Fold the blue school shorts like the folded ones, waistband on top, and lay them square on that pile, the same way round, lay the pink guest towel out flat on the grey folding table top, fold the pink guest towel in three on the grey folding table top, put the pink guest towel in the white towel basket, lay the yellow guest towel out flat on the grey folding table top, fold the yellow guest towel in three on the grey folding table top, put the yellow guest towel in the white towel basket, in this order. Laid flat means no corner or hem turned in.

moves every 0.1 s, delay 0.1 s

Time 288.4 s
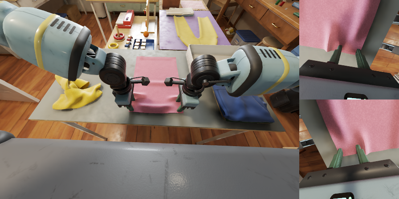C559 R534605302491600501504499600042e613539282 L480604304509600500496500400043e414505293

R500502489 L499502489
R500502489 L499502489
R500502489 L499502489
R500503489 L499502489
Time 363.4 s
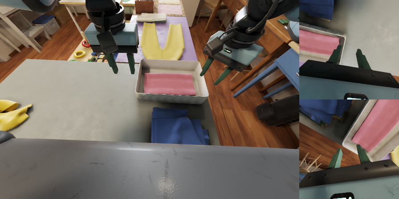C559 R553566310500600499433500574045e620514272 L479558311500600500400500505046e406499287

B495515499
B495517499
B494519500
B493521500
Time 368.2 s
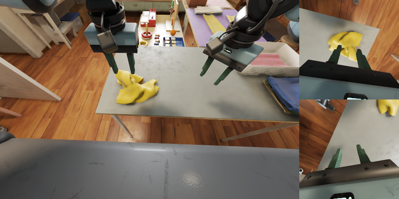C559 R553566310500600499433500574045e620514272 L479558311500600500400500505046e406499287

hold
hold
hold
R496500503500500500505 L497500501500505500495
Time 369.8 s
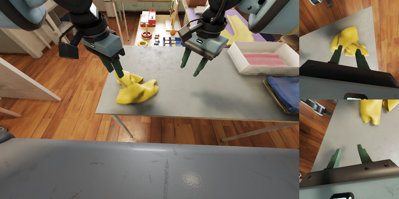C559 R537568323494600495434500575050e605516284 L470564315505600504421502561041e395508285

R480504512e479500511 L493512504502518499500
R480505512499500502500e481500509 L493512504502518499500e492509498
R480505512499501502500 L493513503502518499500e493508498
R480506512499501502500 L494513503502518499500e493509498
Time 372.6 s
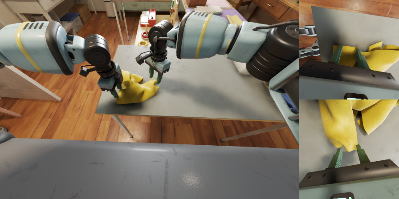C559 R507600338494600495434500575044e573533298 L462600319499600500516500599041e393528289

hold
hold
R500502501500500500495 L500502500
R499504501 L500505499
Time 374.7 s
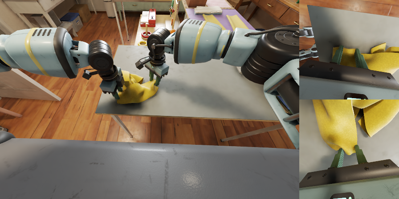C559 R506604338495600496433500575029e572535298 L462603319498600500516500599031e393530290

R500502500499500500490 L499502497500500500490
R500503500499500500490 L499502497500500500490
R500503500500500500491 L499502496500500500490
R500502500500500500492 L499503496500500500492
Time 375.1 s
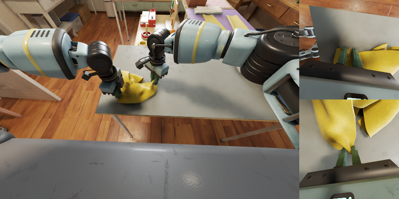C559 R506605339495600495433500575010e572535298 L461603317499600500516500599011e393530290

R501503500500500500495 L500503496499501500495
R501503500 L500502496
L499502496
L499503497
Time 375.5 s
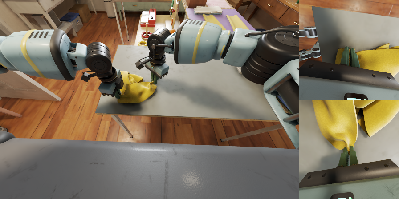C559 R506604339494600496433499575005e572535298 L461603316499600500516500599005e392530289

hold
R501502500499500499490 L500502498
hold
R500503500500500500500
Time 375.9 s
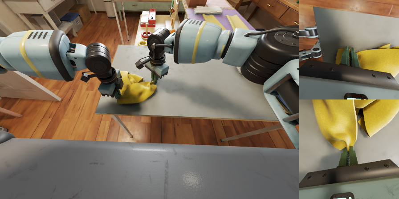C559 R506604339495600495433500575004e572535298 L461603315499600500516500599005e392530289

L500503499
hold
hold
R502491497499503500500 L500493499500497500500
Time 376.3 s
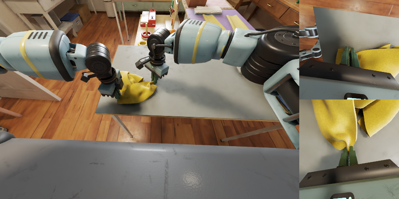C559 R506604339495600496434499575004e572535298 L461603315499600500516500599005e392530289

R503480495499505500500 L501483499500494500500
R504473494500507500500 L502476500500493499500
R504473492500510499500 L501475500500493499500
R504474490499513499500 L500476501500492499500
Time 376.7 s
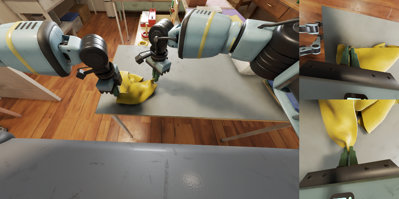C559 R508596336494600496440500580004e575531297 L462596315500600500508500600005e391528288

R505477489500514499500 L500478501499492499500e499488497
R506479488500516499500 L501479502500492498500e498487496
R506479486500517500500 L501479502500491498500
R507479485500517500500 L500479501500491498500
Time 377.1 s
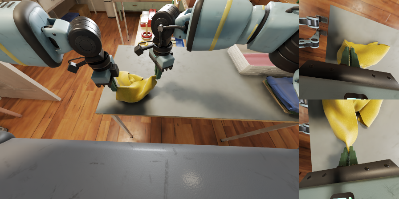C559 R510586331495600497459501591004e579524296 L462586315502600500496500600005e390523287

R507478485500517499500 L500477502500492498500
R507476485500516500500 L500475501500495498500
R507472485500514500500 L501473501
R508470485500511501500e512478490 L503471501500503499500
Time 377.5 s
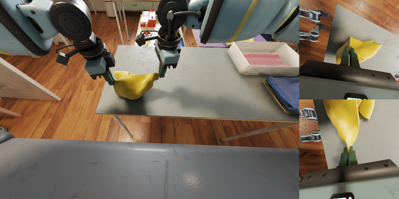C559 R513576325494600499482500598004e585518293 L462576316505600501486500599005e388519285

R508469485499509501500e512481490 L505469500500507498500
R507468486499508501500e512484490 L506468500500508498500
R507469487500508501500e511484490 L507469500500507499500
R507471488500507501500e510485490 L507471500500506499500
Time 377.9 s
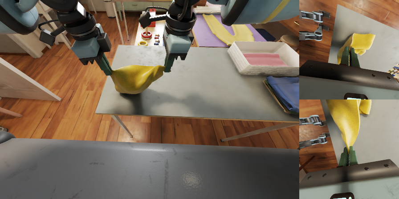C559 R516562318493600500495500600004e591509289 L464562316507600500496500600005e389514284

R506475490499506501500e508487491 L507475500500506499500
R504486494 L504486500
R501495499500501500500 L501496500
hold
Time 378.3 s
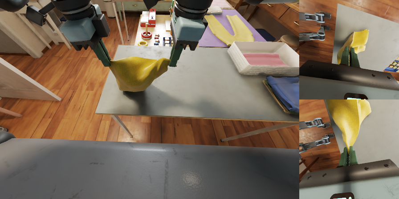C559 R518554315492600499502501600004e594504285 L466554316508600500502500600005e392510284

hold
hold
hold
R500500500500501500500
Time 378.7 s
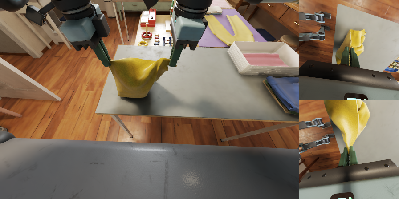C559 R518554315492600500502501600004e594504285 L466554316508600500502500600005e392510284

hold
hold
hold
hold
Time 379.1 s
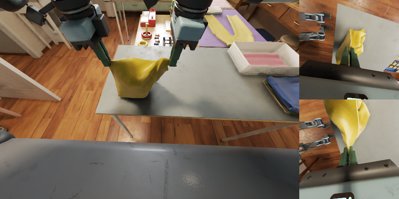C559 R518554315492600500502501600004e594504285 L466554316508600500502500600005e392510284

hold
hold
hold
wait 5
R502488498 L501488499
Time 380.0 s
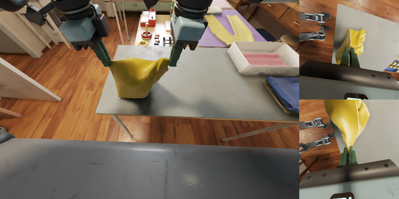C559 R518554315492600500502501600004e594504285 L466554316508600500502500600005e392510284

R505476496 L501475497e504487497
R507467495 L502467495e505482495
R507464494500501501500 L503464495e507482496
R507461494 L503461496e508484497
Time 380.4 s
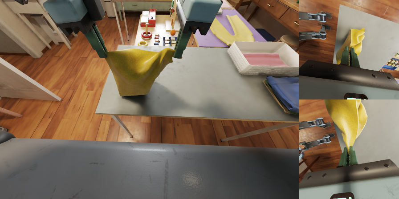C559 R520543313492600500503500600004e595500283 L467543314508600500502500600005e393506283

R508458494 L503458495500501500500e509482496
R508457494 L503457494e511480495
R508456494 L503456494e512479494
R508457494 L504456495e514480495
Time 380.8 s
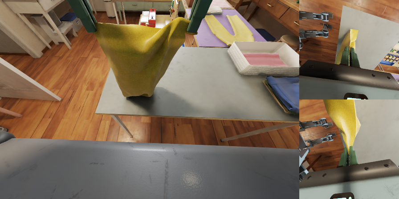C559 R524525311491600500503500600004e595493278 L468525312509600500503500600005e397498281

R507458494 L504458495e515481495
R506460495 L504460495e515482495
R506462495 L504463495e515483495
R505467495 L503466496e515484495
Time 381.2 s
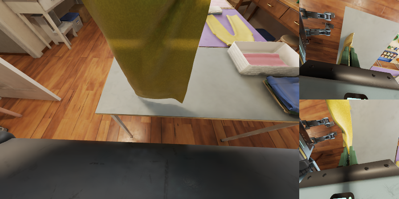C559 R527507308491600500503501600004e593486274 L470506310509600500503500600005e403489279

R504473496 L503473497
R502484498 L502484498
R501495500
hold
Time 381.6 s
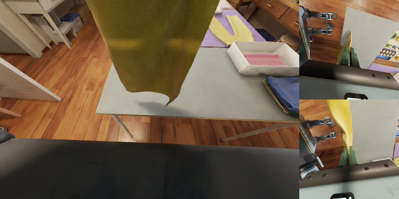C559 R528497307491600500503500600004e590482272 L471497308508600500503500600005e409484277

hold
hold
hold
hold
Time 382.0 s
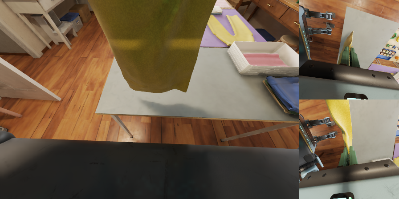C559 R528497307491600500503500600004e590482272 L471497308508600500503500600005e409484277

hold
hold
hold
hold
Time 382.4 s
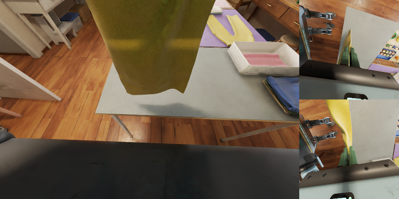C559 R528497307491600500503500600004e590482272 L471497308508600500503500600005e409484277

hold
hold
hold
hold
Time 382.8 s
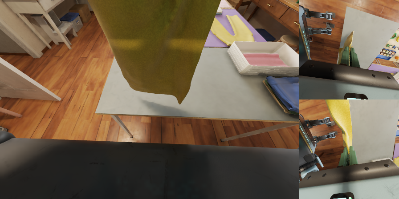C559 R528497307491600500503500600004e590482272 L471497308508600500503500600005e409484277

hold
hold
hold
hold
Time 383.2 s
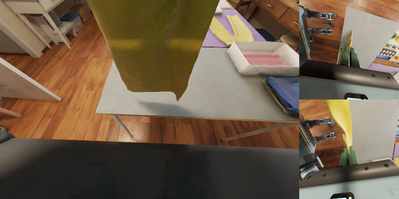C559 R528497307491600500503500600004e590482272 L471497308509600500503500600005e409484277

hold
hold
hold
hold
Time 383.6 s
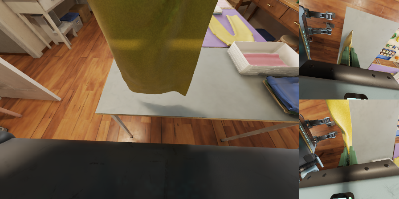C559 R528497307491600500503500600004e590482272 L471497308509600500503500600005e409484277

hold
hold
hold
hold
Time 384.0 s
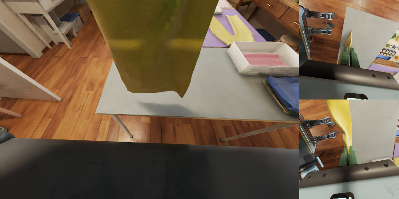C559 R528497307491600500503500600004e590482272 L471497308509600500503500600005e409484277

hold
hold
hold
hold
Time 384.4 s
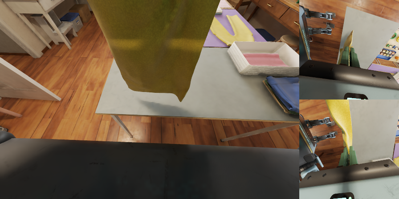C559 R528497307491600500503500600004e590482272 L471497308508600500503500600005e409484277

hold
hold
hold
hold
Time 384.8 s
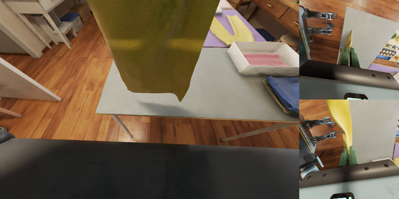C559 R528497307491600500503500600004e590482272 L471497308508600500503500600005e409484277

hold
hold
hold
hold
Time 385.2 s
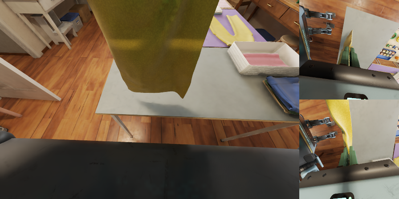C559 R528497307491600500503500600004e590482272 L471497308508600500503500600005e409484277

hold
hold
hold
hold
hold
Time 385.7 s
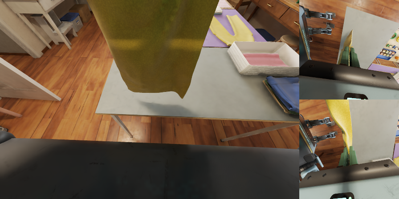C559 R528497307491600500503500600004e590482272 L471497308508600500503500600005e409484277

hold
hold
hold
hold
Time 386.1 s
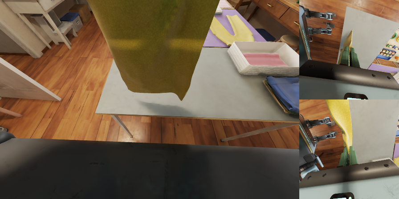C559 R528497307491600500503500600004e590482272 L471497308508600500503500600005e409484277

hold
hold
R501510500 L500510500
R501520499 L499521499
R502525500 L499525500
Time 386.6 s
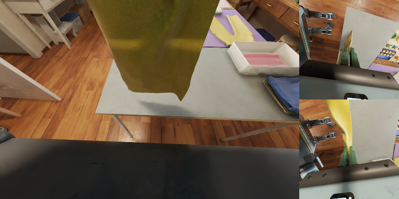C559 R528499307491600500503500600004e591483272 L471499308509600500503500600005e408485278

R502524500501500500500 L500524500e489509501
R502522502 L500523501
R502520506 L500520505
R503517517e501506505 L501517517
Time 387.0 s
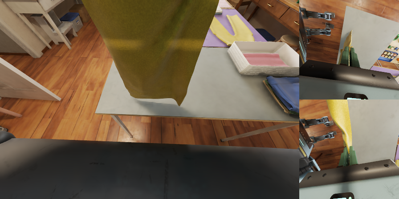C559 R529509307491600501503499600004e596487273 L471509308508600500503500600005e403489279

R503516528 L503516529
R502516532 L503517532
R502518532 L501518531
R501519530 L500519530501499500500e507509509
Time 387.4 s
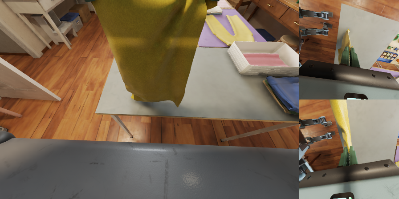C559 R530516317491600500503500600004e595491277 L471517318509600499503500600005e406493283

R500519529 L501520529e508508508
R501520529 L501520529e509510510
R501521530 L500521530e510512511
R501521530 L500521530e511511510
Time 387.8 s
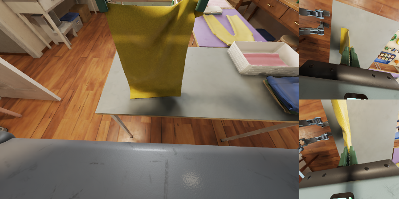C559 R531525330491600501503500600004e591496282 L472525331509600500502500600005e410498288

R501521529 L500521529e512511510
R501519528 L500520529e513512510
R501519528 L501520528e515511510
R501520527 L501520527
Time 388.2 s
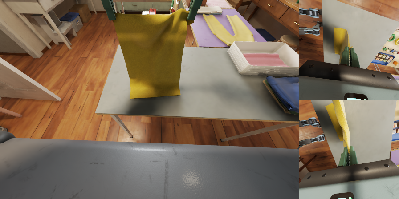C559 R531534343491600501503500600004e585501287 L472534344509600499502500600005e415503292

R501519526 L500518526
R501518525 L500518525
R500517523 L500518523
R500517521 L500517521
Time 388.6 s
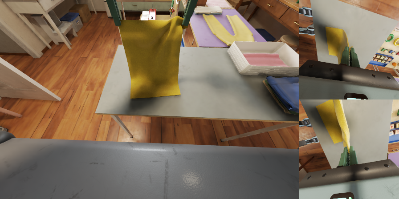C559 R531542354491600500503500600004e578507291 L472542356509600499502501600005e423508296

R501516520 L500516520
R501514518 L501515518
R501512516 L501512516
R500507510 L500507510501500501500
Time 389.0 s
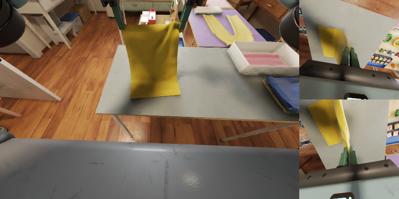C559 R532549363491600501503500600004e569512294 L473549364509600499502501600005e431513299

L499502503
hold
hold
hold
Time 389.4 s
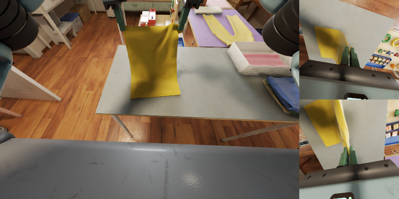C559 R532551366491600501503499600004e565513295 L472551367509600500502500600005e434514300

hold
hold
hold
hold
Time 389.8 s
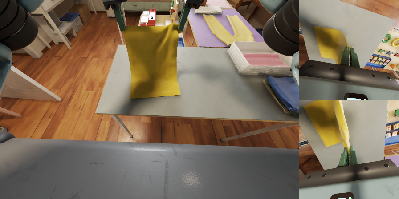C559 R532551365491600501503499600004e565513295 L472551367509600500502500600005e434514300

hold
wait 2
R500500498 L500500498 B502500500
R500500497 L500500497 B503500500
R500500496 L500500496 B504500500
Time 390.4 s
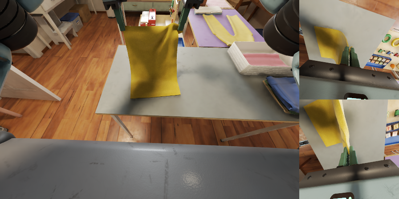C559 R532551365491600501503499600004e565513295 L472551367509600500502500600005e433514300

R500500494 L500500494 B506500500
R500500493 L500499492 B508500500
R500500492 L500500492e487495496 B509500500
R500500491 L500501491 B510500500
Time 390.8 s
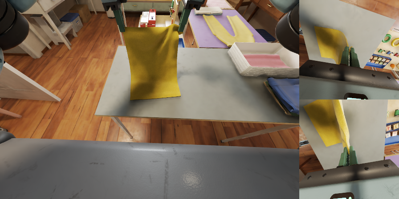C559 R532551363491600501503499600004e570512295 L472551364508600500502500600005e429514300

R500500489 L500500489 B511500500
R500500488 L500500488 B512500500
R499500488 L499500487 B513500501
R499500487 L499500486 B514500501
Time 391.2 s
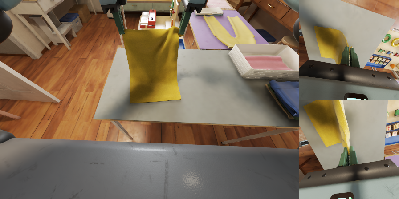C559 R531551358491600501503499600004e577512293 L472551359508600500502500600005e423512298

R499500485 L499500485 B515500500
R500500485 L500500485499501499500 B515500500
R500500485 L500499484 B516500500
R499500484e511493495 L499500484 B516500500
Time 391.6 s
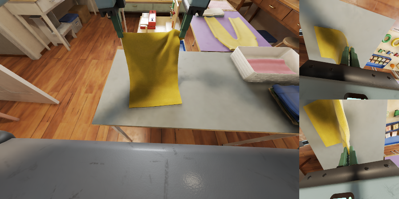C559 R531551352491600501503499600004e583511292 L472551353509600500502500600005e417512297

R499500483e512493494 L499500484500500500500 B517500500
R500500484e512497495 L499500484 B517500500
R500500484 L500499483e489496495 B517500500
R500499484 L500500483e489495494 B516500501
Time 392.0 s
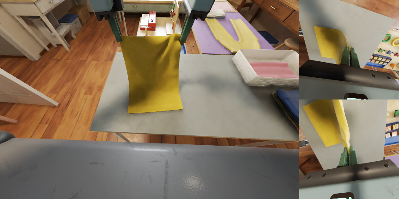C559 R531551345491600501503499600004e589508289 L472551346509600500502499600005e411511295

R499499483 L500500484 B516500501
R499500484 L499500484 B516500500
R499500486 L499500485 B515500500
R500500486 L500500486 B515500500
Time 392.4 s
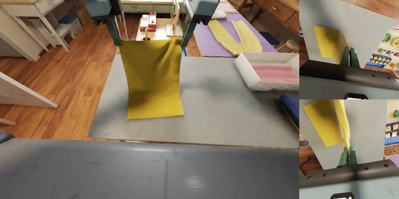C559 R531551338491600501503499600004e594508287 L472551339509600501502499600005e407510292

R499500486 L500499486 B514500500
R500500487 L499499487 B513500500
R500500489 L499500488 B512500500
R499499489 L500500489 B511500500
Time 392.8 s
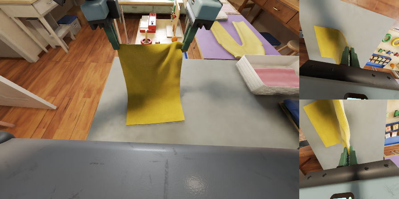C559 R530551332491600501503499600004e597507285 L471551333509600501502499600005e403510291

R499500490 L500500490499500500500 B510500501
R500500492 L500500491 B508500501
R500500494 L500500493 B507500500
R500499494 L500499494 B506500500
